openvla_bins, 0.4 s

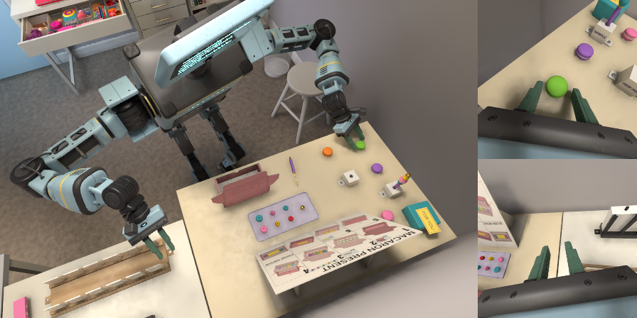R -209 260 776, 48 83 29, -81 54 -22, 28. L 493 -71 1132, 59 74 33, -66 68 -33, 52. Base. Camera 1752, -6 -48 -87

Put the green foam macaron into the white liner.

128 128 128 128 128 128 65 130 132 132 128 128 128 109 128 128 128
